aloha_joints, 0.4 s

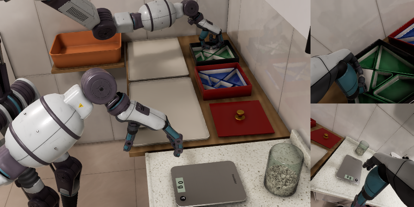R joints 34 35 -35 121 29 -85 31, 596 -123 204, 0 0 -100, 97 26 0, 119, tips 21 -14 152, 30 130 154, 6 130 154. L joints 16 41 28 64 44 -59 -20, 549 839 42, 2 -2 -100, -94 -35 -1, 2, tips 24 -41 133, 27 -71 135, 9 -56 79. Torso joints 567. Base. Camera 899 -774 864, -32 75 -58, 93 36 -6
[0.281, 0.723, 0.489, 1.112, 0.769, -1.030, -0.354, 0.02, 0.024, -0.041, 0.133, 0.027, -0.071, 0.135, 0.009, -0.056, 0.079, 0.589, 0.611, -0.605, 2.108, 0.498, -1.484, 0.550, 1.00, 0.021, -0.014, 0.152, 0.030, 0.130, 0.154, 0.006, 0.130, 0.154, 0.567, 0.000, 0.000, 0.000]

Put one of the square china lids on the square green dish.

[0.277, 0.723, 0.492, 1.113, 0.771, -1.029, -0.355, 0.00, 0.025, -0.046, 0.132, 0.028, -0.064, 0.132, 0.009, -0.056, 0.078, 0.592, 0.610, -0.605, 2.109, 0.497, -1.487, 0.550, 1.00, 0.021, -0.014, 0.152, 0.030, 0.130, 0.154, 0.006, 0.130, 0.155, 0.567, 0.000, 0.000, 0.000]
